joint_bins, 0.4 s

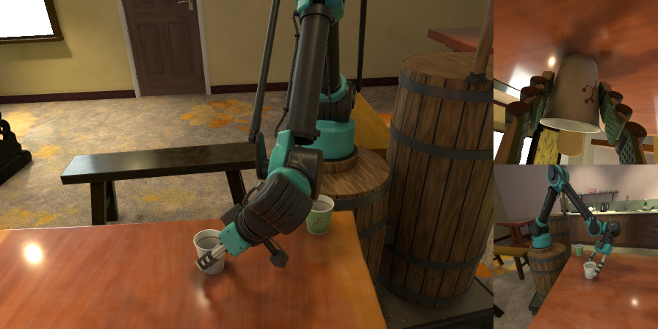R joints -60 39 138 -40 104 106, 637 389 39, 42 -51 -75, 78 63 0, 52. Camera 665 985 560, -16 -87 -47, -98 21 -5

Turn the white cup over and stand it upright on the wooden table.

128 128 128 128 127 129 215
